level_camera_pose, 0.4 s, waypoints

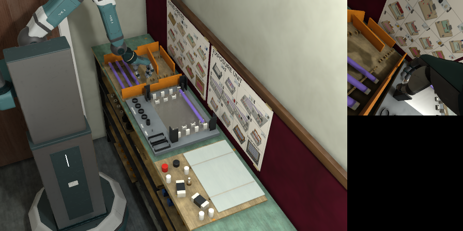R -151 1266 1650, 0 100 0, 92 0 40, 23, tips 15 27 125, 22 66 125, 4 66 125. Base. Camera 2225, 0 68 73, 100 0 0
R462817663500600500592500540023t500500500i500500500m500500500 B500500500

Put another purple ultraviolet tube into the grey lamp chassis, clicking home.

R462817662500600500592500540022t500501500i500499500m500499500 B611500501
